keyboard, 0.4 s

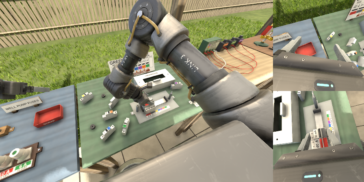R 78 500 369, 59 76 28, 42 1 -91, 56. L -482 348 320, 9 77 64, 99 0 -14, 110. Base. Head -20 49. Camera 1453, 0 75 66, 100 0 0

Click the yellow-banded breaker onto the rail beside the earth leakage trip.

R> a81 r21 w9 q22 z7
